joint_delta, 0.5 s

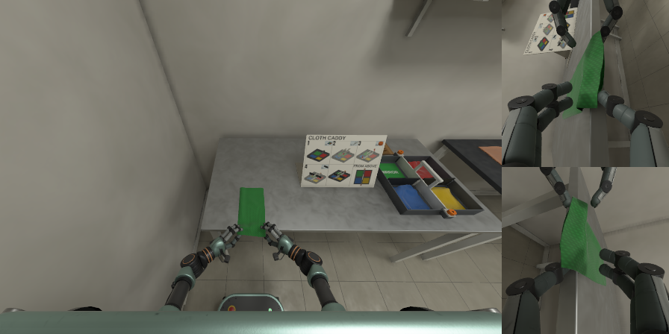R joints -11 0 64 106 -49 -115, 427 -64 815, 65 73 -22, 31 1 95, 36, tips 0 -27 145, 12 26 146, -12 26 146. L joints -11 -1 64 106 -50 -116, 418 57 814, 64 -74 -21, -31 0 -95, 33, tips 0 25 145, 12 -25 146, -12 -24 146. Torso joints 851. Base. Head 0 49. Camera 130 0 1610, 66 0 -75, 0 -100 0

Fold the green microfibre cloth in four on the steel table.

R503500491505498493485t500507500i500493500m500492500 L500500489509497486485t500492500i500507500m500509500 B500500500
